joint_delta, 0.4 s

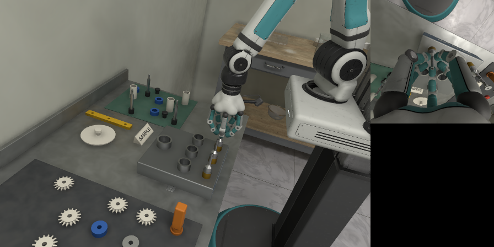R joints -24 14 141 2 27 -33, 345 133 129, -5 -1 -100, 57 82 -4, 22, tips 0 -19 147, 18 -6 147, 11 15 147, -11 15 147, -18 -6 147. Torso joints 734. Base. Camera 329 923 638, 15 -82 -54, -95 -27 15

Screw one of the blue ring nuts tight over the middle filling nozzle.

R532450484491566447509t500494500i505498500m503505500r496505500l494498500
